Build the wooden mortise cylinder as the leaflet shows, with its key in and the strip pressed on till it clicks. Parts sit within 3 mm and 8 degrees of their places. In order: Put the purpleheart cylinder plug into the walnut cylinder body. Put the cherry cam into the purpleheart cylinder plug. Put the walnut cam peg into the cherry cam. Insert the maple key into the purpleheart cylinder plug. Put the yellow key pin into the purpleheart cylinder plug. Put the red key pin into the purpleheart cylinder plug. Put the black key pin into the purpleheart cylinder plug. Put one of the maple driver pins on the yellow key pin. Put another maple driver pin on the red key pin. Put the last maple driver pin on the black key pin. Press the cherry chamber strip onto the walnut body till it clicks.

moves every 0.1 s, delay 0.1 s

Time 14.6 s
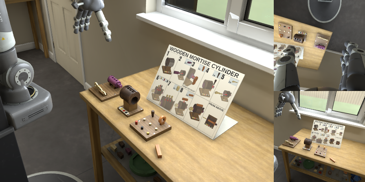C531 R450609552500600500424500565152t500408676i530590678m500590678r470590678e376534487

hold
Ri500503499r500503499
Ri500513494r500513494
Ri500520490r500520490
Ri500528483r500528483
Ri500522485r500522485
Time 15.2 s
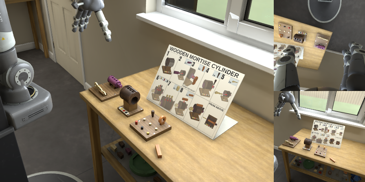C531 R450609552500600500424500565152t500408676i530611668m500590678r470611668e376534487

Ri500512491r500512491
Ri500506495r500506495
Ri500503497r500503497
Rt500501500m500499500
R500501501500501500500t500509500m500491500
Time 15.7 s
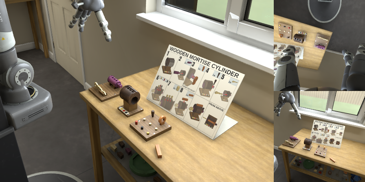C531 R450609552500600500424500565152t500407676i530623659m500590678r470623659e376534487

R501504502500503499500t500512500m500488500
R502509505500507499500t500511499m500489499
R503514507501511498500t500509499m500490499
R504518510501514498500t500508500m500489500
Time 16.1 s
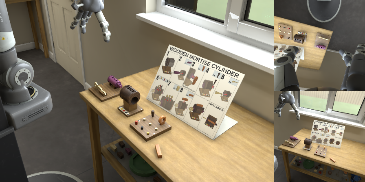C531 R451611553501600500428501569136t500418676i530621660m500578678r470621660e376534488

R504521511501516497500t500507500m500488500
R505522512500518497500t500507500m500488500
R504522513501518497500t500507500m500488500
R505523513501518496500t500507500m500488500
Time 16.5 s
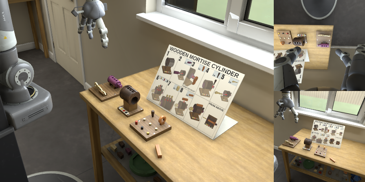C531 R453621558505600500450503586111t500428676i530621660m500562678r470621660e379534493

R505523512501517496500t500508500m500488500
R504523513501517497500t500509500m500488500
R504523513501518497500t500509499m500488500
R505522513501518496500t500510499m500488500
